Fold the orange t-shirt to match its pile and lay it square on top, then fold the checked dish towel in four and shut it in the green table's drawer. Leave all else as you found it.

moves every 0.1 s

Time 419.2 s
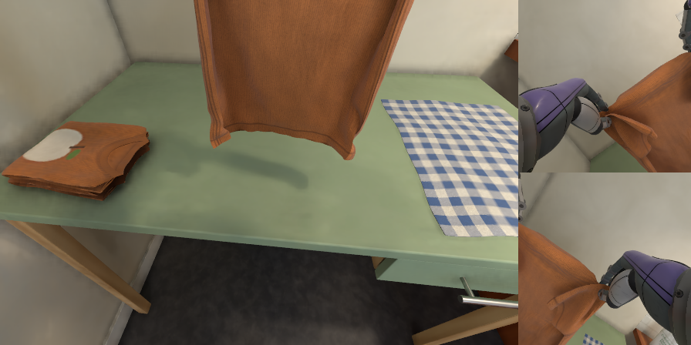C547 R538471320500583556499444583001t517544621i522560625m504560625r488555622e598491261 L481471325512583555481556420001t516457622i522439626m505442625r488448621e410492279 E506546

hold
hold
hold
hold
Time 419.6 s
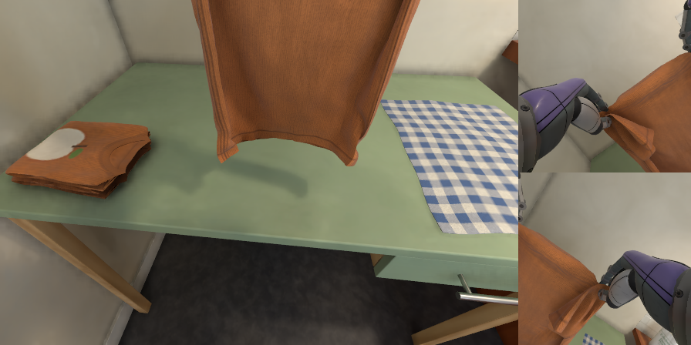C546 R538471320500583556499444583001t517544621i522560625m504559625r488555622e598491262 L481471325512582555481557420001t516457622i522439626m505442625r488448621e410492280 E506546

hold
hold
hold
hold
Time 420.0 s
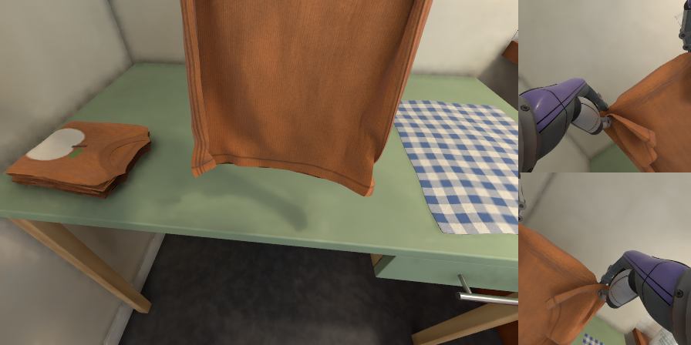C546 R538471320500582557499443582001t517544621i522560625m504559625r488555622e598491262 L481471325512582555481557420001t516457622i522439626m505442625r488448621e410492280 E506546

hold
hold
R500500500
L500500500
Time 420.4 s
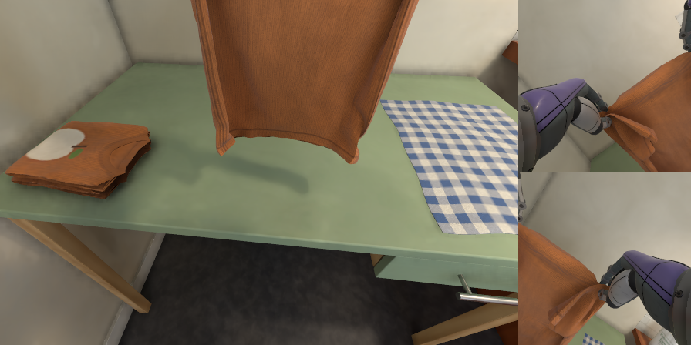C546 R538471320500582557499443582001t517544621i522560625m504559625r488555622e598491262 L481471325512582555481557420001t516457622i522439626m505442625r488448621e410492280 E506546

hold
hold
hold
hold
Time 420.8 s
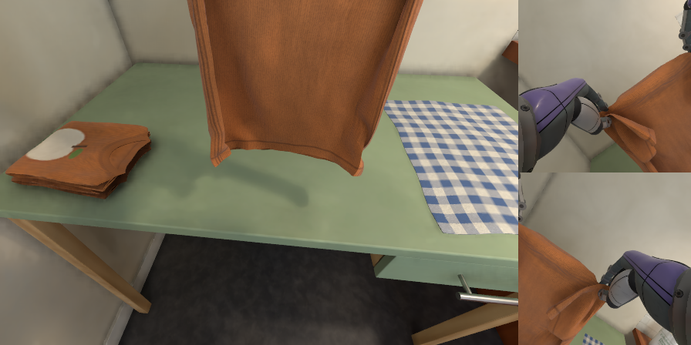C546 R538471320500582557499443582001t517544621i522560625m504559625r488555622e598491262 L481471325512582555481557420001t516457622i522439626m505442625r488448621e410492280 E506546

hold
hold
hold
hold
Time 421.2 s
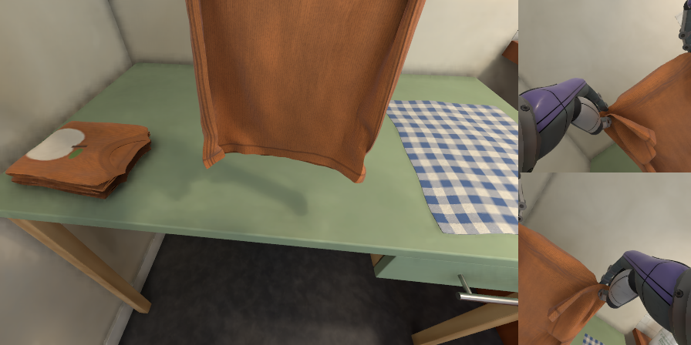C546 R538471320500582557499443582001t517544621i522560625m504559625r488555622e598491262 L481471325512582555481557420001t516457622i522439626m505442625r488448621e410492280 E506546

hold
hold
hold
hold
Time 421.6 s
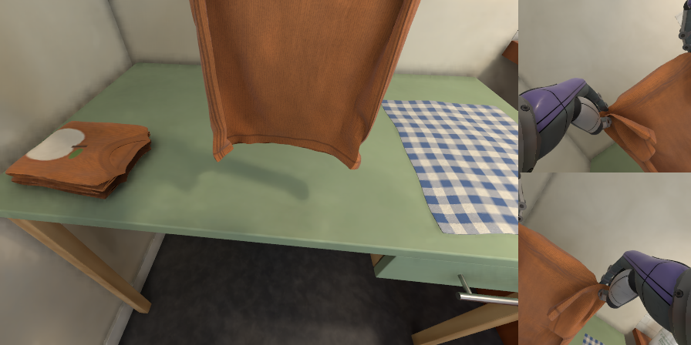C546 R538471320500582557499443582001t517544621i522560625m504559625r488555622e598491262 L481471325512582555481557420001t516457622i522439626m505442625r488448621e410492280 E506546

hold
hold
hold
hold
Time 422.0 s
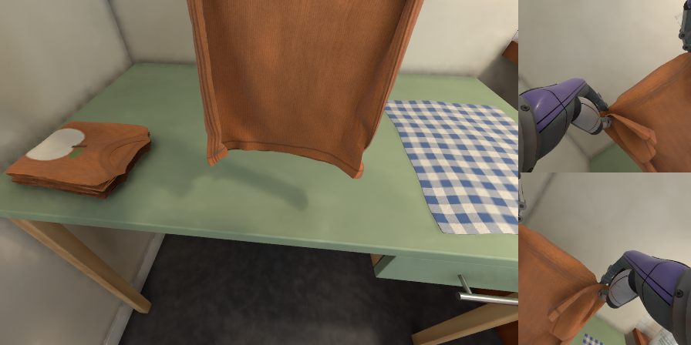C546 R538471320500582557499443582001t517544621i522560625m504559625r488555622e598491262 L481471325512582555481557420001t516457622i522439626m505442625r488448621e410492280 E506546

hold
hold
hold
hold
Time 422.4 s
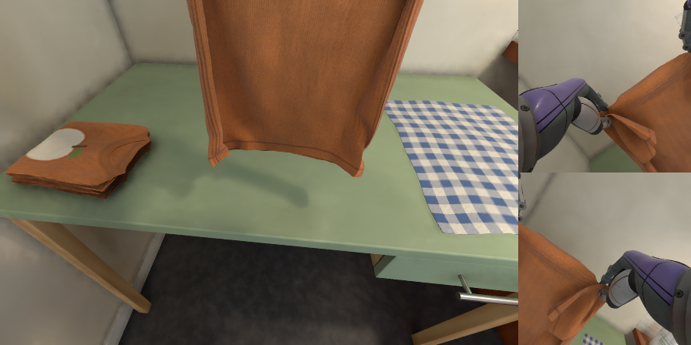C546 R538471320500582557499443582001t517544621i522560625m504559625r488555622e598491262 L481471325512582555481557420001t516457622i522439626m505442625r488448621e410492280 E506546

hold
hold
hold
hold
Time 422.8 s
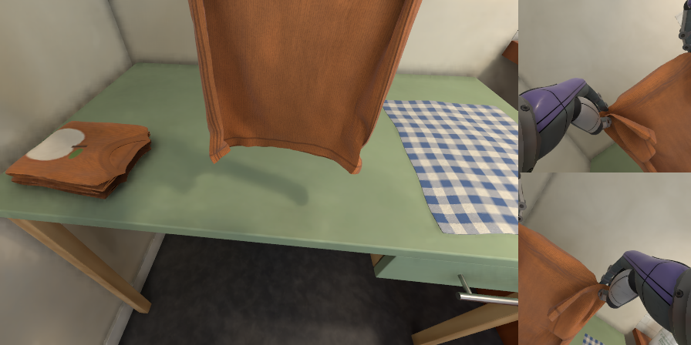C546 R538471320500582557499443582001t517544621i522560625m504559625r488555622e598491262 L481471325512582555481557420001t516457622i522439626m505442625r488448621e410492280 E506546

B498500500
B487500500
B472500500
B459500500
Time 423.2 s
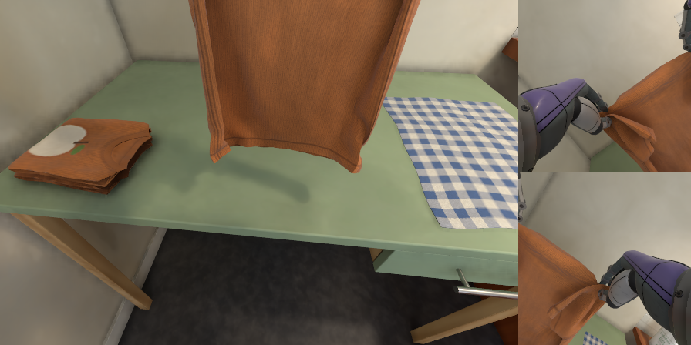C547 R538471320499583556499444583001t517544621i522560625m504560625r488555622e597491259 L481471325512583555481556420001t516457622i522439626m505442625r488448621e410492277 E506546

B455500500
B460500499
B475500499
hold
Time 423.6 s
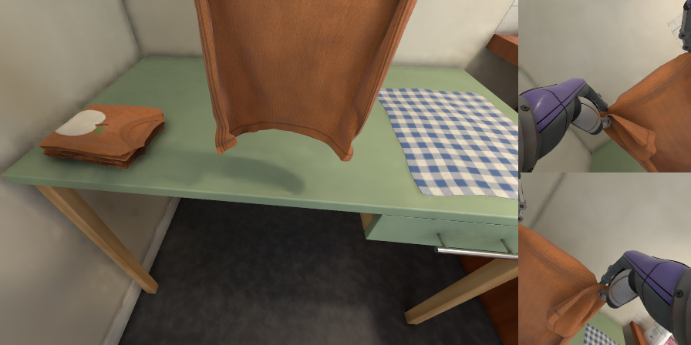C546 R538471320500582557499443582001t517544621i522560625m504559625r488555622e598491263 L481471325513582556481557420001t516457622i522439626m505442625r488448621e410492281 E506546

B500500501
B501500501
B498500500
B496500499
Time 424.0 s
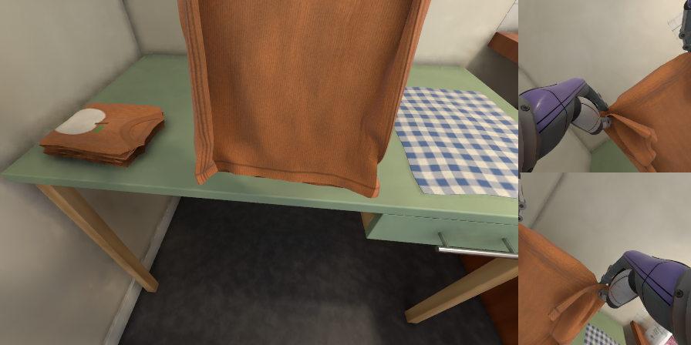C546 R538471320500583556499444583001t517544621i522560625m504559625r488555622e598491262 L481471325512582555481557420001t516457622i522439626m505442625r488448621e410492280 E506546

B495500500
B494500500
B493500500
B492500500
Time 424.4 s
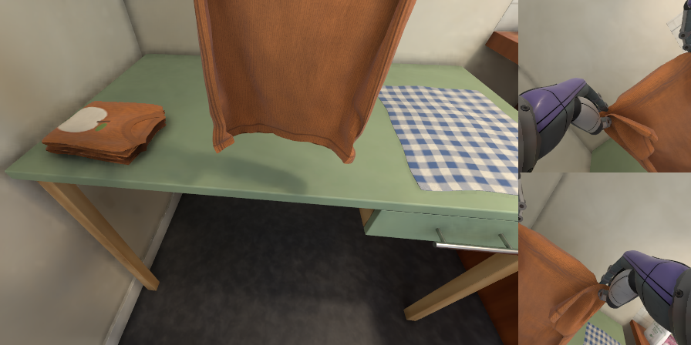C546 R538471320500583556499444583001t517544621i522560625m504560625r488555622e598491262 L481471325512582555481557420001t516457622i522439626m505442625r488448621e410492280 E506546

B492500500
B491500500
B491500500
B490500500
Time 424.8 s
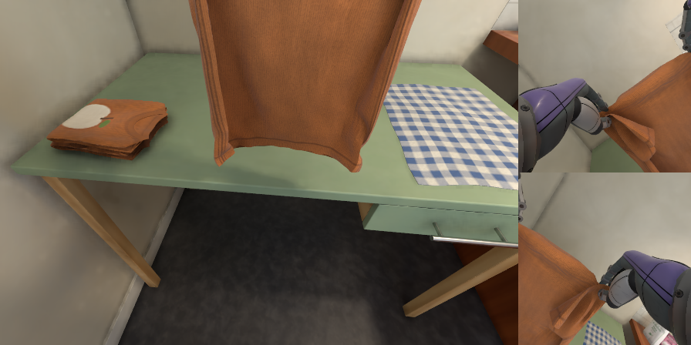C546 R538471320500582557499443582001t517544621i522560625m504559625r488555622e598491262 L481471325512582555481557420001t516457622i522439626m505442625r488448621e410492280 E506546

B490500500
B489500500
B489500500
B489500500
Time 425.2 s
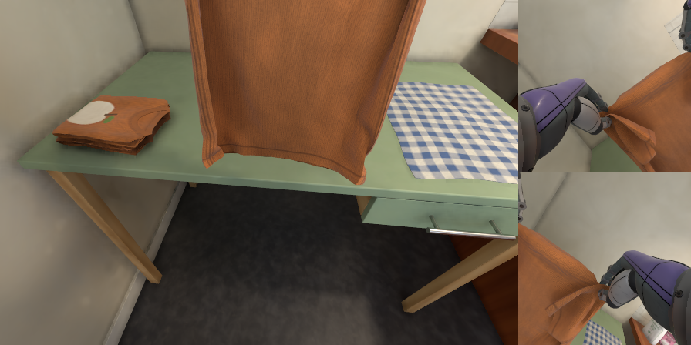C546 R538471320500582557499443582001t517544621i522560625m504559625r488555622e598491262 L481471325512582555481557420001t516457622i522439626m505442625r488448621e410492280 E506546

B489500500
B489500500
B488500500
B488500500
